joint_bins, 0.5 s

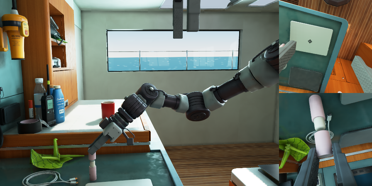R joints 42 41 -26 84 -53 -42 75, 702 -328 943, 72 7 -69, -9 100 0, 24. L joints 161 -10 -137 81 -26 76 -162, 443 -52 1324, 0 0 -100, 0 100 0, 104. Torso joints 767. Camera 579 430 1248, -8 -99 -13, -100 8 -1

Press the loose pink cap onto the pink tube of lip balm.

126 128 127 125 134 130 123 1 128 128 128 128 128 128 128 255 128
